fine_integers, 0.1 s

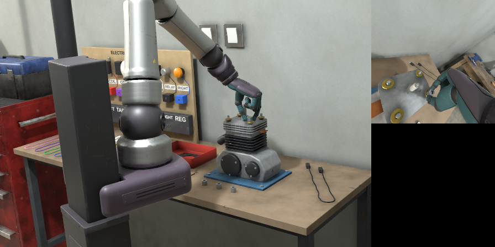R 493 103 1019, 0 1 -100, 78 -63 -1, 5, tips 15 33 124, 16 60 125, 7 45 62, -10 42 56, -22 42 51. Base. Camera -523 -1169 1451, 50 82 -26, 84 -54 -7
49270,10338,101867,-28223,-13526,-10,479,1497,3280,12376,1561,5968,12512,690,4548,6249,-1035,4220,5621,-2188,4196,5088,0,0,0

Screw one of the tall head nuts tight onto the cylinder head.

49248,10410,101906,-31204,-3730,39,0,1716,5038,11762,1866,4166,11830,683,4471,6327,-1056,4243,5597,-2151,4194,5081,-7,14,-1
